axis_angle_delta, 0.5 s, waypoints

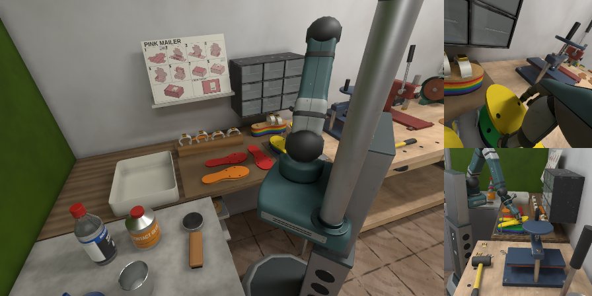R 163 -483 1005, 32 -9 -94, -27 -96 0, 48, tips 16 4 124, 15 90 125, 6 45 63. Base. Camera -35 608 1581, 47 -70 -54, -85 -52 -6

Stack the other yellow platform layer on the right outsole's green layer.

position: 0.1 -0.1 -4.4; rotation: -0.42 -0.71 -0.56 0.9; gripper: 3.3; thumb: 0.0 0.3 0.0; index: 0.0 -0.2 0.0; middle: 0.0 0.0 0.0
base: 0.0 0.0 0.0
